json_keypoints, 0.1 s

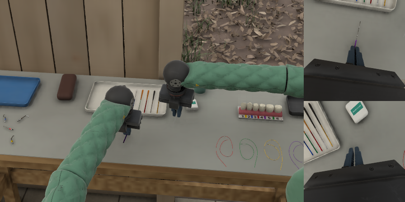R 800 -531 46, 13 -23 -96, -92 -40 -3, 6. L 870 -344 44, 20 -34 -92, -88 -47 -2, 2. Camera 27 538 1069, 51 -62 -59, -77 -64 0
{"right": {"points": [784.9, -503.3, 161.9, 812.0, -525.8, 46.4, 788.3, -536.0, 45.8]}, "left": {"points": [845.2, -302.5, 154.4, 859.9, -349.1, 44.2, 879.5, -338.7, 44.7]}}

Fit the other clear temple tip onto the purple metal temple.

{"right": {"points": [786.7, -483.8, 200.0, 810.7, -509.6, 84.8, 791.4, -514.7, 83.7]}, "left": {"points": [838.3, -287.4, 188.9, 849.2, -333.8, 78.3, 868.1, -327.2, 79.2]}}
